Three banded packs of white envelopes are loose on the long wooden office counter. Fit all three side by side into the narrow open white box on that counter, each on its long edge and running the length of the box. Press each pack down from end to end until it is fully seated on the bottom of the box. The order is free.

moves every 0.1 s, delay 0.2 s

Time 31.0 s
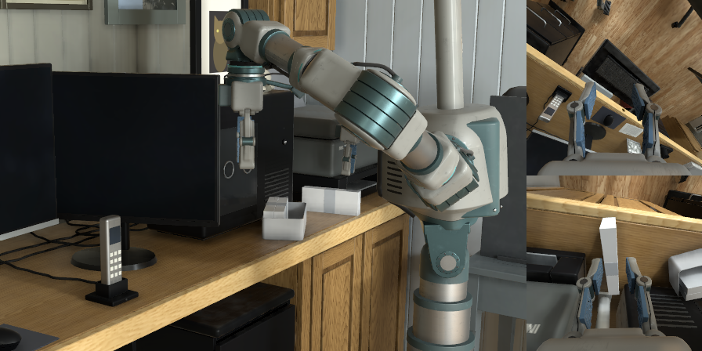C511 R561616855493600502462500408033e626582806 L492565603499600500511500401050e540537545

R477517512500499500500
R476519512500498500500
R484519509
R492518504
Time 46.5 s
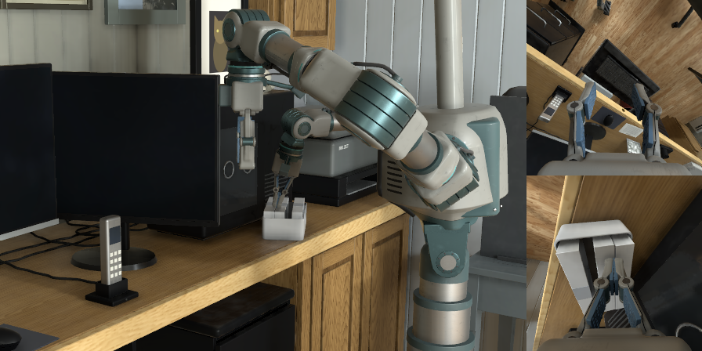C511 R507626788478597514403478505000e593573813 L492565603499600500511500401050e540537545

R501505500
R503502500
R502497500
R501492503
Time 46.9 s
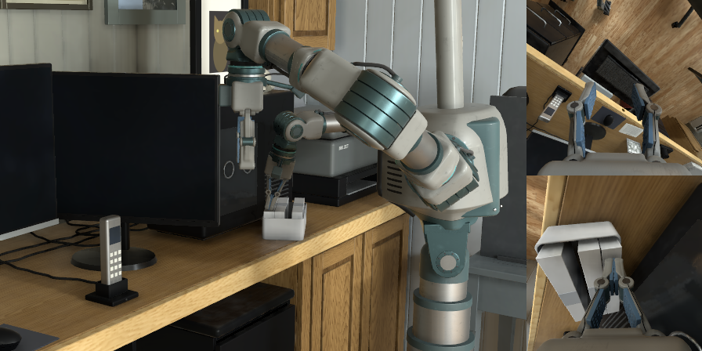C511 R504628789478597514403477505000e589574813 L492565603499600500511500401050e540537545

R502489520
R505491537
R505498536
R503503523
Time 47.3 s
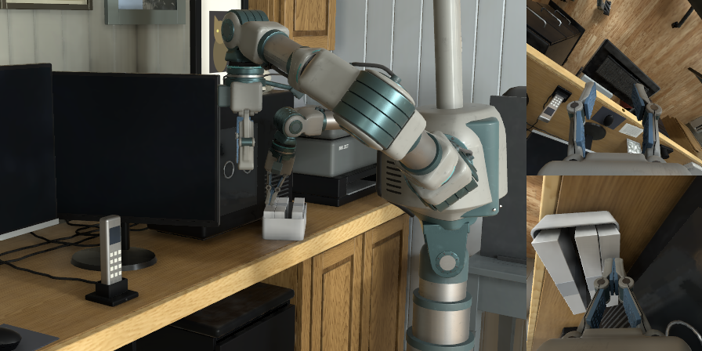C511 R504625795478597514403477505000e591573813 L492565603499600500511500401050e540537545

R502507511
R501509503
R501506499
R501502498
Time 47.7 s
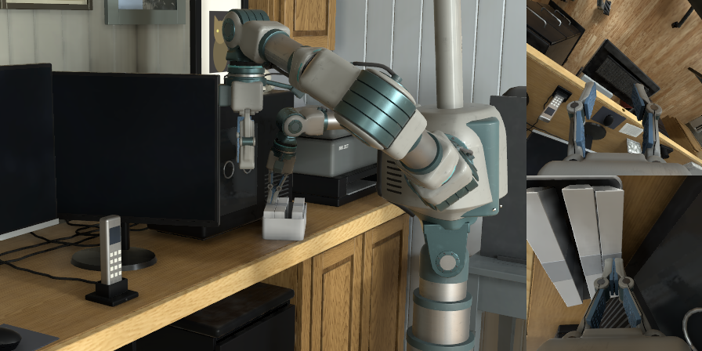C511 R505628804478597514403477505000e595573813 L492565603499600500511500401050e540537545

R501497498
R501491502
R503489520
R505491536
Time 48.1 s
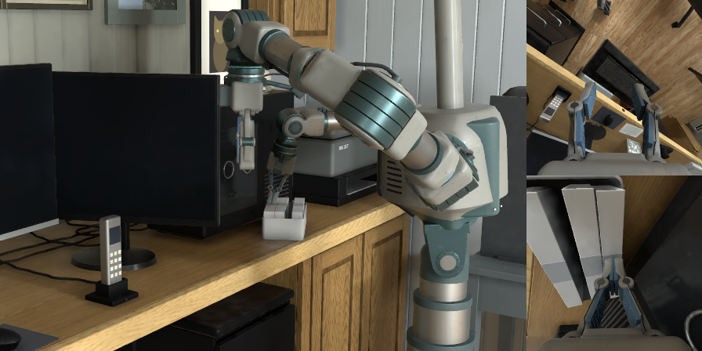C511 R505627804478597514403477505000e595573813 L492565603499600500511500401050e540537545

R504498534
R503504523
R501508511
R501508502
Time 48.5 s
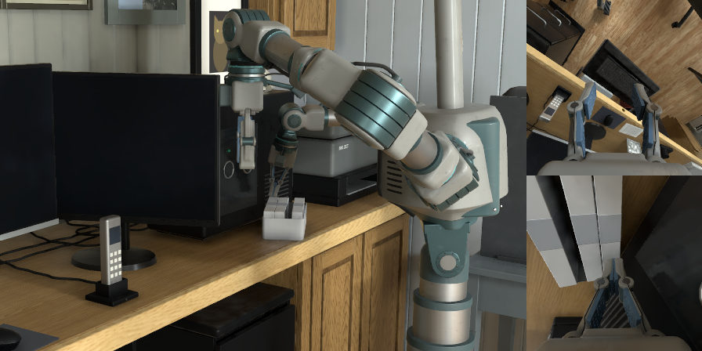C511 R506626817478597514403477505000e598573813 L492565603499600500511500401050e540537545

R501505499
hold
hold
hold
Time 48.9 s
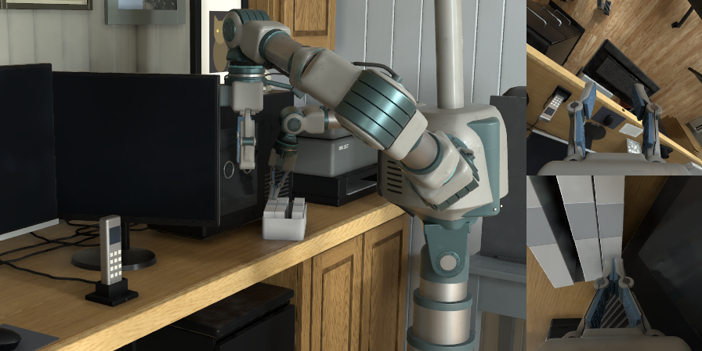C511 R506628819478596514403477505000e598573813 L492565603499600500511500401050e540537545

R506493495500500500540
R512483491500500500540
R516474485500500500540
R519470478500500500538
R520472469
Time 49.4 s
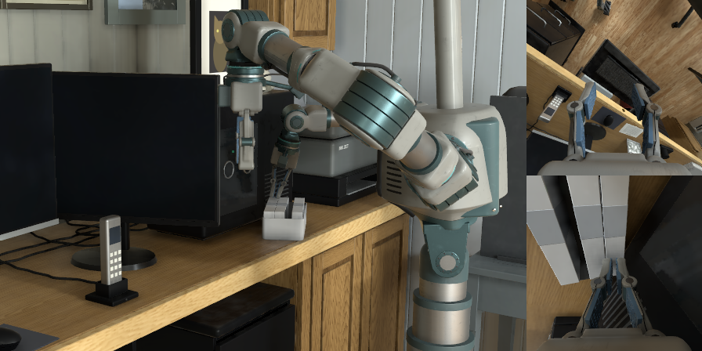C511 R508625817478596514403477505012e601572813 L492565603499600500511500401050e540537545

R520475461
R520477458
R520478457
R521478457
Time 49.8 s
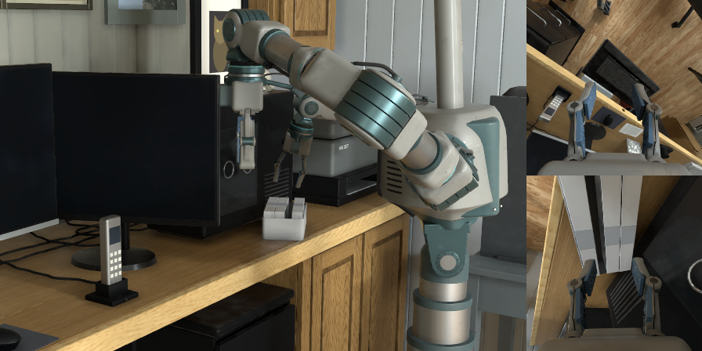C511 R516614805477596514403476505050e607571812 L492565603499600500511500401050e540537545

R521478457
R520479459
R517481463
R513485472
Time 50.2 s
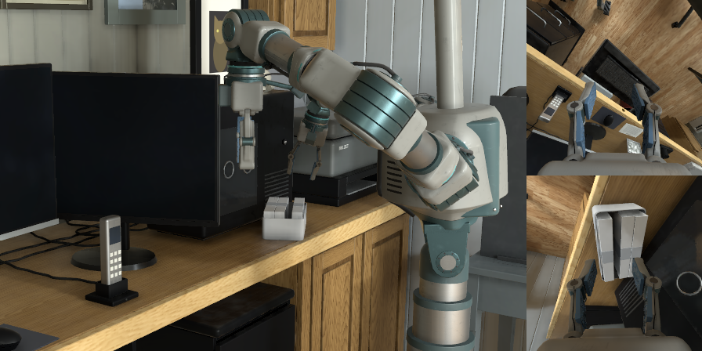C511 R525605787477596514403476504050e609570812 L492565603499600500511500401050e540537545

R509490482
hold
R502498497
hold
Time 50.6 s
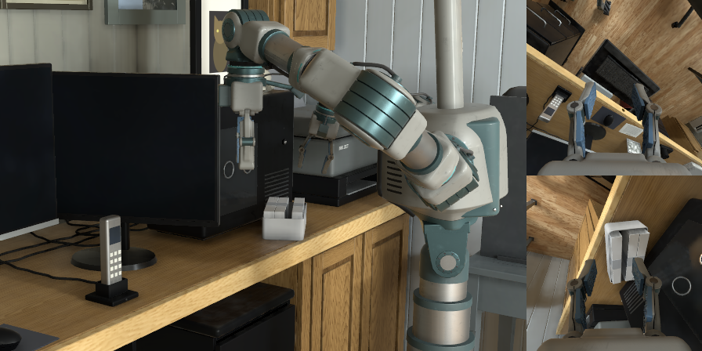C511 R531599775477596514403477505050e605570812 L492565603499600500511500401050e540537545

hold
hold
hold
hold
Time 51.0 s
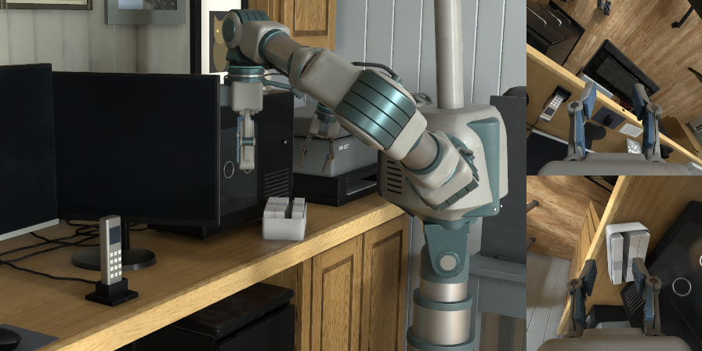C511 R531599775478597514403477505050e605570812 L492565603499600500511500401050e540537545

hold
hold
hold
hold
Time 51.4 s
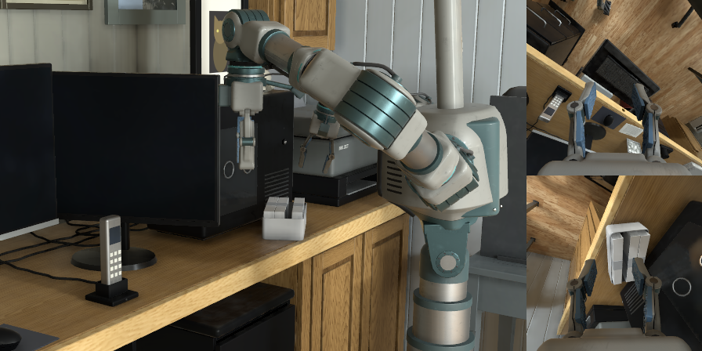C511 R531599775478597514403477505050e605570812 L492565603499600500511500401050e540537545

done
